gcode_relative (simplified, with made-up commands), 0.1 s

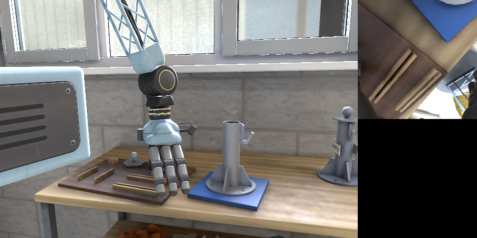R 595 151 31, -7 -10 -99, -63 -76 12, 152, tips 0 -121 155, 30 119 160, 0 118 160, -30 118 160. Camera 28 -321 340, 79 58 -18, 59 -81 -2

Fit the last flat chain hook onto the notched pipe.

G91 G1 X5.8 Y-0.7 Z0.0
